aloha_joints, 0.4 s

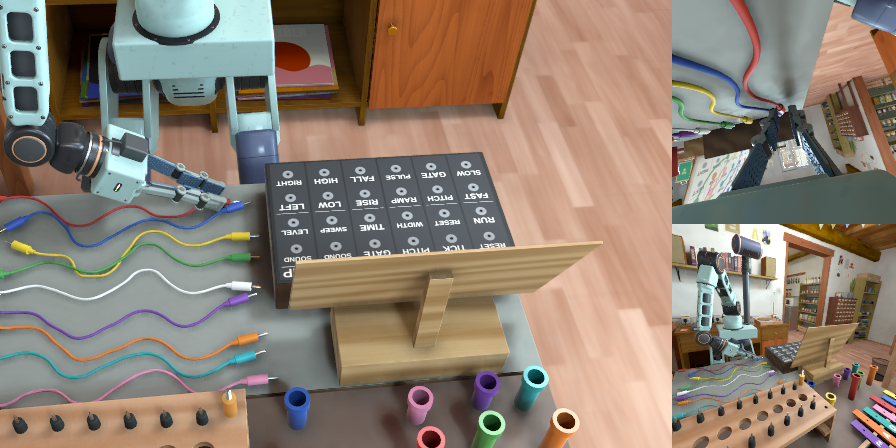R joints 25 45 -6 124 55 68 9, 351 47 27, -4 85 -53, -100 -4 0, 19. Torso joints 264. Base. Camera 1192 105 933, -64 11 -76, 11 99 5
[0.433, 0.781, -0.097, 2.160, 0.964, 1.181, 0.150, 0.14, 0.264, 0.000, 0.000, 0.000]

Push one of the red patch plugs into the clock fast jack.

[0.440, 0.790, -0.096, 2.183, 0.972, 1.160, 0.121, 0.14, 0.264, 0.000, 0.000, 0.000]
